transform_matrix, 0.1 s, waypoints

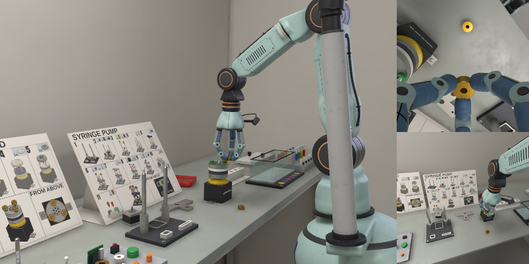R 328 -23 1084, 1 0 -100, -29 96 0, 17, tips 0 -15 146, 15 8 146, -14 8 146. Base. Camera -258 1156 1340, 51 -85 -13, -86 -52 1
matrix: -0.958 -0.286 0.005 0.328 -0.286 0.958 -0.003 -0.023 -0.004 -0.005 -1.000 1.084; gripper: 0.017; thumb: 0.000 -0.015 0.146; index: 0.015 0.008 0.146; middle: -0.014 0.008 0.146
base: 0.000 0.000 0.000

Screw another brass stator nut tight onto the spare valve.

matrix: -0.823 -0.568 0.006 0.368 -0.568 0.823 -0.002 -0.051 -0.004 -0.005 -1.000 1.088; gripper: 0.002; thumb: 0.000 -0.004 0.141; index: 0.000 0.000 0.138; middle: -0.001 0.001 0.139
